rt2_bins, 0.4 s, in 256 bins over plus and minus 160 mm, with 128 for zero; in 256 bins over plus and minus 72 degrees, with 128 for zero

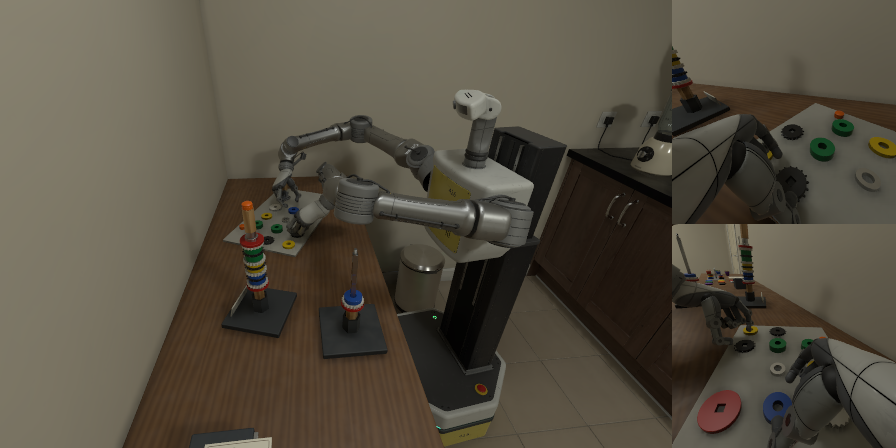R 568 -416 46, -32 38 -86, 77 64 0, 31, tips 14 18 123, 16 83 125, 7 47 80, -11 43 71. L 568 -228 42, 26 -42 -87, -85 -53 0, 31, tips 14 -18 123, 16 -84 124, 7 -47 80, -11 -44 71. Base. Camera 691 834 710, -21 -83 -52, -97 23 2

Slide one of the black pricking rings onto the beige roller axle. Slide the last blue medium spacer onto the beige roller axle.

0 123 135 114 128 128 128 179 128 128 128 128 128 128 128 128 128 128 128 128 132 121 115 128 128 128 179 128 128 128 128 128 128 128 128 128 128 128 128 128 128 128
